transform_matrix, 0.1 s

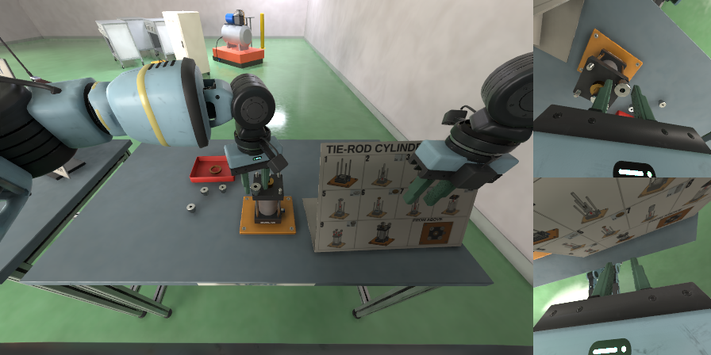R 417 -309 220, 1 1 -100, -9 -100 -1, 30. L 488 28 176, 0 0 -100, -34 94 0, 35. Base. Head 0 45. Camera 191 0 503, 71 0 -71, 0 -100 0
right matrix: 0.996 -0.088 0.005 0.417 -0.088 -0.996 0.005 -0.309 0.005 -0.006 -1.000 0.220; gripper: 0.030
left matrix: -0.939 -0.344 0.002 0.488 -0.344 0.939 0.000 0.028 -0.002 -0.001 -1.000 0.176; gripper: 0.035
base: 0.000 0.000 0.000
head: 0.005 0.786

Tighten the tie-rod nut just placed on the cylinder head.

right matrix: 0.996 -0.090 0.006 0.417 -0.090 -0.996 0.005 -0.309 0.006 -0.006 -1.000 0.220
left matrix: -0.648 -0.762 0.002 0.489 -0.762 0.648 0.001 0.028 -0.002 -0.001 -1.000 0.176
